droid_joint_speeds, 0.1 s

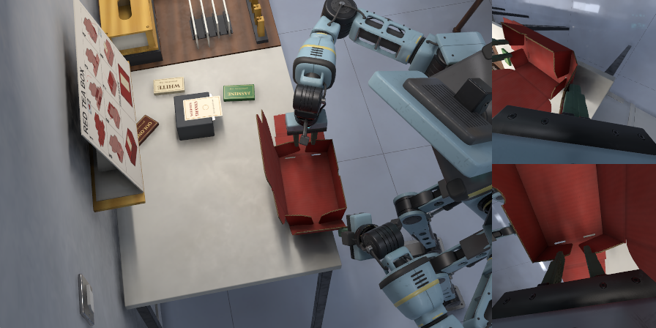R joints 133 43 -93 110 -83 91 -20, 490 -188 882, 1 0 -100, 100 -7 1, 38. L joints 117 57 -74 129 88 -65 74, 459 128 907, 25 -53 -81, 5 85 -53, 0. Torso joints 304. Base. Camera 766 784 2468, -5 -51 -86, -98 18 -5

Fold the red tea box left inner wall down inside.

[0.00, 0.01, 0.00, 0.01, 0.00, 0.00, -0.01, 0.63, -0.16, -0.54, 0.01, -0.10, -0.28, 0.26, 0.44, 1.00, 0.000, 0.000, 0.000, 0.00]
